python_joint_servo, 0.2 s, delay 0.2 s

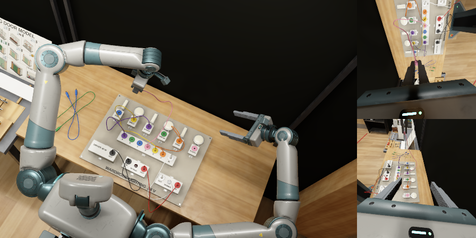R joints 102 65 -89 88 140 -71 -59, 630 -309 387, 14 80 -59, 98 -17 0, 100. L joints 124 19 -104 90 117 -100 -19, 579 103 408, -1 22 -98, -100 -7 -1, 11. Torso joints 762. Base. Camera -93 -246 1751, 42 9 -90, 42 -90 11
right.servo_j([1.774, 1.140, -1.550, 1.544, 2.439, -1.245, -1.035])
right.gripper.move(0.100)
left.servo_j([2.170, 0.329, -1.818, 1.575, 2.049, -1.744, -0.337])
left.gripper.move(0.011)
torso.move(0.762)
base.move(0.000, 0.000, 0.000)

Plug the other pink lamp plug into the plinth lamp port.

right.servo_j([1.774, 1.140, -1.551, 1.544, 2.438, -1.244, -1.035])
left.servo_j([2.064, 0.147, -1.732, 1.291, 2.062, -1.603, -0.395])
left.gripper.move(0.000)
